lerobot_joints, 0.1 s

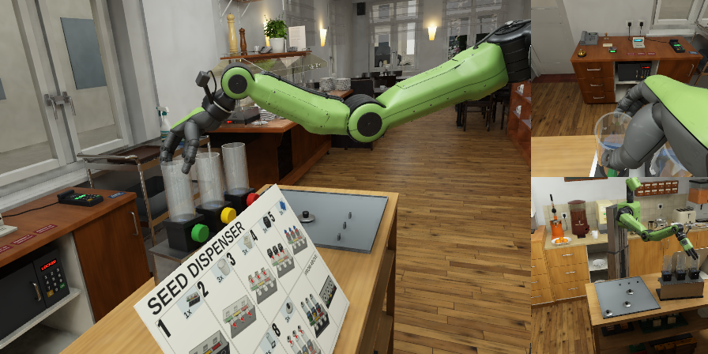R joints 65 17 52 -74 60, 781 -354 312, 43 31 -85, 49 -87 -7, 51, tips 16 11 125, 24 77 125, 7 78 125, -10 42 56. Torso joints 822. Base. Camera 842 440 519, -29 -91 -30, -94 33 -8
{"j1.pos": 64.6, "j2.pos": 17.3, "j3.pos": 52.0, "j4.pos": -73.9, "j5.pos": 59.9, "grip.pos": 53, "thumb_x.pos": 15.7, "thumb_y.pos": 11.2, "thumb_z.pos": 124.6, "index_x.pos": 24.0, "index_y.pos": 77.2, "index_z.pos": 125.4, "middle_x.pos": 6.5, "middle_y.pos": 77.8, "middle_z.pos": 125.3, "ring_x.pos": -10.0, "ring_y.pos": 42.2, "ring_z.pos": 56.1, "t1.pos": 821.7, "forward.pos": 0.0, "left.pos": 0.0, "turn_left.pos": 0.0}

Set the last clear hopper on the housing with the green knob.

{"j1.pos": 64.3, "j2.pos": 17.2, "j3.pos": 52.6, "j4.pos": -74.2, "j5.pos": 60.1, "grip.pos": 38, "thumb_x.pos": 18.1, "thumb_y.pos": 42.3, "thumb_z.pos": 118.5, "index_x.pos": 22.4, "index_y.pos": 62.2, "index_z.pos": 122.5, "middle_x.pos": 6.1, "middle_y.pos": 61.9, "middle_z.pos": 121.2, "ring_x.pos": -10.0, "ring_y.pos": 41.8, "ring_z.pos": 56.8, "t1.pos": 821.7, "forward.pos": 0.0, "left.pos": 0.0, "turn_left.pos": 0.0}
